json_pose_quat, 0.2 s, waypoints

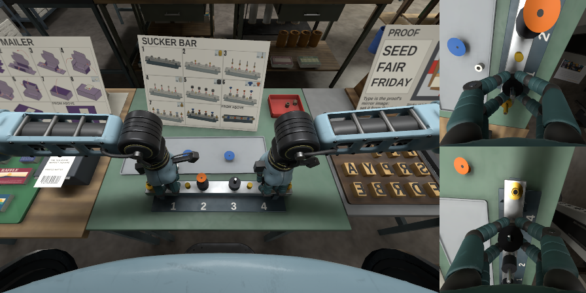R 309 -132 82, 0 0 -100, -100 -8 0, 7, tips 19 -12 131, 19 11 130, -19 12 131, -19 -11 130. L 311 138 82, 0 1 -100, -98 -22 0, 5, tips 20 10 128, 19 -11 129, -19 -11 129, -19 11 130. Base. Head 0 57. Camera 124 0 561, 54 0 -84, 0 -100 0
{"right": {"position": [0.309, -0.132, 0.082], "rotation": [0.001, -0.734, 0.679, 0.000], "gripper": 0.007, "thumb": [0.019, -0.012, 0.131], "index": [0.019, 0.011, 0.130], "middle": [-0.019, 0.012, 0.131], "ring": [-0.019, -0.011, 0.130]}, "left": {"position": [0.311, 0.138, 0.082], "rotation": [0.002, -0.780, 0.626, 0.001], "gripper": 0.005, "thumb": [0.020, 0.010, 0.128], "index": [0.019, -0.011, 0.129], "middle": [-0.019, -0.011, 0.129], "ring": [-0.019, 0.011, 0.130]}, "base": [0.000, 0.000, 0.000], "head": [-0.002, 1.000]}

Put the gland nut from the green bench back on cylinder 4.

{"right": {"rotation": [0.000, -0.469, 0.883, 0.000], "gripper": 0.010, "thumb": [0.019, -0.013, 0.131], "index": [0.019, 0.013, 0.131], "middle": [-0.019, 0.013, 0.131], "ring": [-0.019, -0.013, 0.131]}, "left": {"position": [0.310, 0.137, 0.082], "rotation": [0.002, -0.530, 0.848, 0.000], "gripper": 0.000, "thumb": [0.019, 0.006, 0.127], "index": [0.019, 0.000, 0.125], "middle": [-0.019, -0.001, 0.124], "ring": [-0.019, -0.001, 0.125]}, "head": [-0.004, 1.000]}
